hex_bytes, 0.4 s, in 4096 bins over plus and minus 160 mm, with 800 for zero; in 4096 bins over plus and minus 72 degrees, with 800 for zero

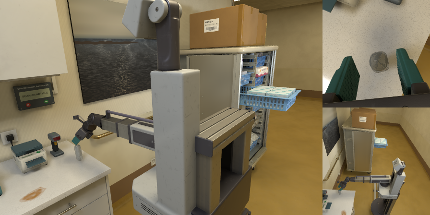R -529 493 1105, -70 71 11, 16 0 99, 53. Base. Camera 641, -1 27 96, 100 4 0

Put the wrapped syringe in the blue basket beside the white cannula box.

7A78058C67FB7297FB6E7800800800
